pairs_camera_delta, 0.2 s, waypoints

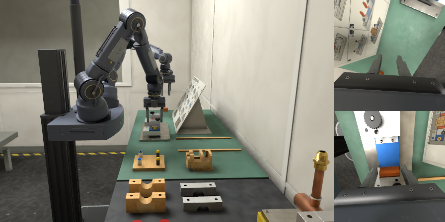R -64 47 1378, 0 97 23, 100 -1 3, 60. L -9 -112 1683, 0 97 23, -96 6 -26, 37. Base. Camera 449, 0 -97 -24

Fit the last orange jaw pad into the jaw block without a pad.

R: position x=+0 y=-11 z=-3 | L: position x=-1 y=+2 z=+13 rotation rx=+0.0 ry=+1.9 rz=+0.5 | base forward=+0 left=+0 turn_left=+0.0
